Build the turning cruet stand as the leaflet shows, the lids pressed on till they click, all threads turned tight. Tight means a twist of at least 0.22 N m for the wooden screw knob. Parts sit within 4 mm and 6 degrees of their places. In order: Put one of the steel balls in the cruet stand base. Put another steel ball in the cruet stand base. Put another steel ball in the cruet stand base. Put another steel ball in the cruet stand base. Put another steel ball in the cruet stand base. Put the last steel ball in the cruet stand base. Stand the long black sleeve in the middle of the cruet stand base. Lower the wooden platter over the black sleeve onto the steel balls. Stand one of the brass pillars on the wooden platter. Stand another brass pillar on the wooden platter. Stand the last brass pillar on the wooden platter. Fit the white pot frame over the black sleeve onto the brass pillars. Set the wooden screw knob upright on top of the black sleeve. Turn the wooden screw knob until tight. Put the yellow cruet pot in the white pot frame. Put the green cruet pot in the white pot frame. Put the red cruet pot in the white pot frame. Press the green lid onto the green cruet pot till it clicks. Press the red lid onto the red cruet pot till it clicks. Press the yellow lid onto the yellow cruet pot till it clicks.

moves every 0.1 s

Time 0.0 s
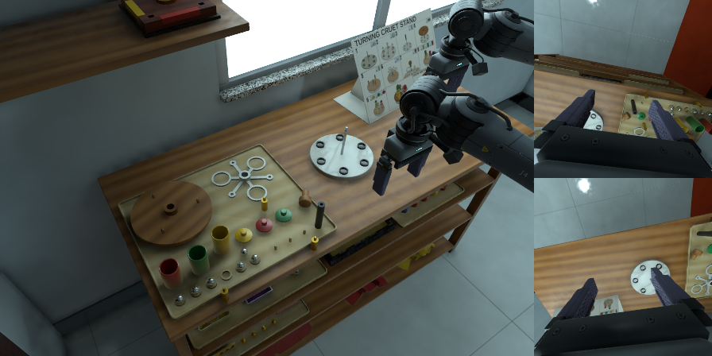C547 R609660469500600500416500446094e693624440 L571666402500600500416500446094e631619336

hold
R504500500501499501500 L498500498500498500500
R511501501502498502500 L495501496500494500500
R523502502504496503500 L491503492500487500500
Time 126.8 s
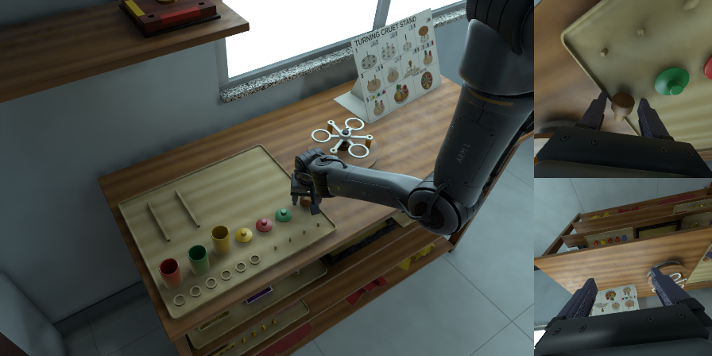C547 R656670448477591535416500446094e726621359 L528731440502597526400500508054e576636364

L500500500
hold
L500500499500500500461
L500499500
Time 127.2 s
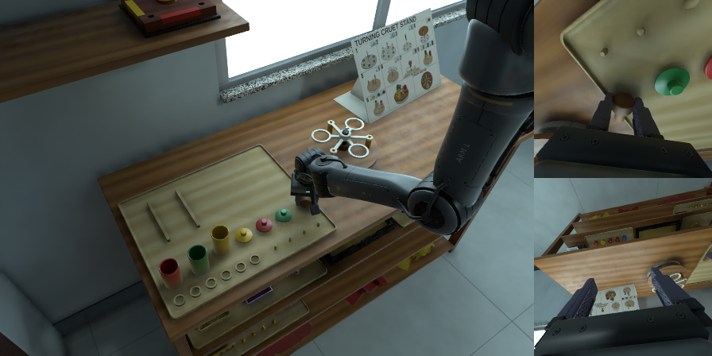C547 R656670448477591535416500446094e726621359 L528730440502597525400500508036e576636364

L500492500
L501484501
L502476502499502503500
L503470505498505506500
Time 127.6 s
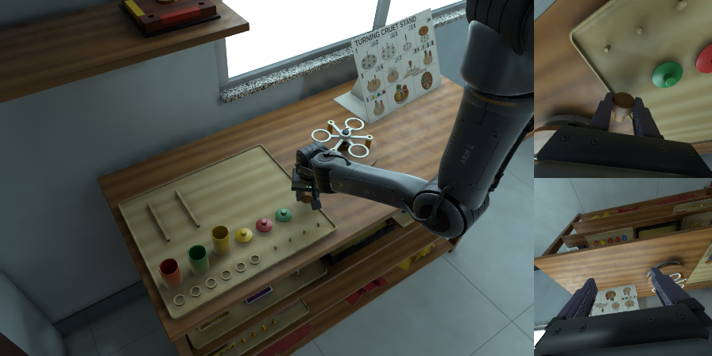C547 R656670448477591535416500446094e726621359 L528724441500597525400498509036e578635361

L505476510495509510500
L508484515493513514500
L510487517492516517500
L511487517491518518500
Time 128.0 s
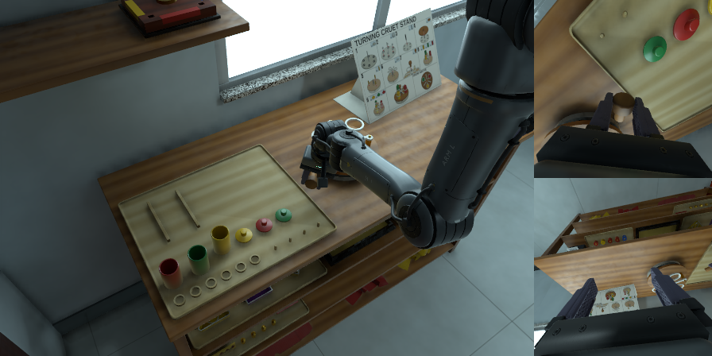C547 R656670448477591535416500446094e726621359 L531715447484597517406479529036e566635355

L512486518491518518500
L513485519491518518500
L513485519491518519500
L513484519491518519500
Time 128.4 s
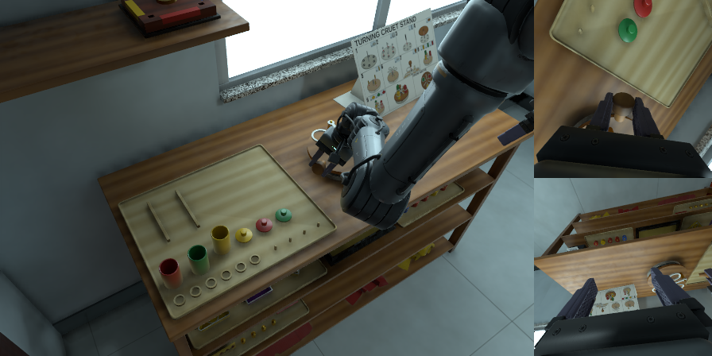C547 R656670448477591535416500446094e726621359 L536708455460591511427461556036e542630365

L512484519491518519500
L513485519490517518500
L513484520490517518500
L514484520491518519500
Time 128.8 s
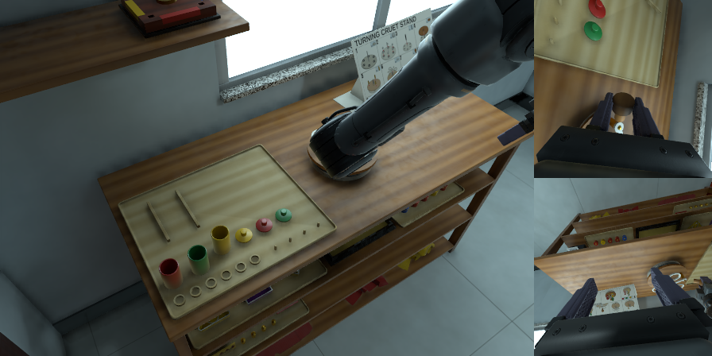C547 R656670448477591535416500446094e726621359 L541701464438577513458454578036e533622387

L513485520491518519500
L513485521490518519500
L513487521491518519500
L514490522491517519500
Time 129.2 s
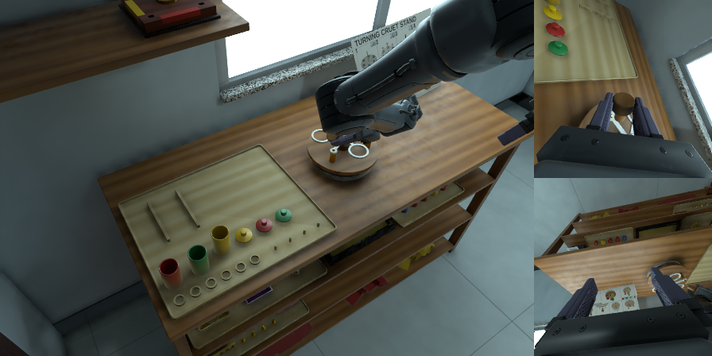C547 R656670448477591535416500446094e726621359 L546694473422558523496459591036e536615405

L514492522491517518500
L515492522491518518500
L515493522491518519500
L515493522491517519500
